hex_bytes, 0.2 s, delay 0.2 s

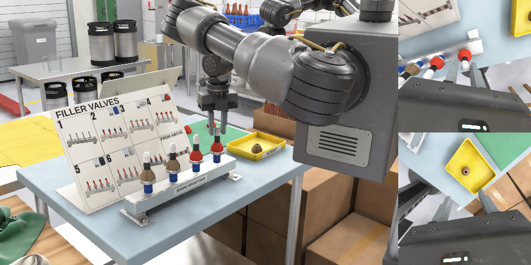R 237 405 1376, 0 100 0, -19 0 98, 62. L 55 452 1174, 0 100 0, 97 0 26, 26. Base. Camera 615, 0 36 93, 100 0 0

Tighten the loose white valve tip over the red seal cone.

8008008008008008006F27FD8027FC8017FF96DEEB800800800
